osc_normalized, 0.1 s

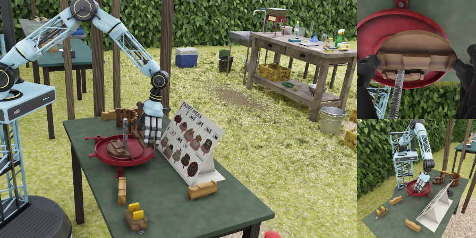R 712 193 165, -19 -17 -97, 68 -73 -1, 128, tips 0 -77 177, 30 94 176, 0 75 179, -30 99 175. Base. Camera 1347 -1261 909, -28 88 -38, 94 33 6

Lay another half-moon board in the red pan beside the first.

[-0.086, 0.018, -0.037, -0.001, 0.006, 0.023, -0.49, 0.000, 0.000, 0.000, 0.000, 0.000, 0.000, 0.000, 0.000, 0.000, 0.000, 0.000, 0.000, 0.000, 0.000, 0.000]
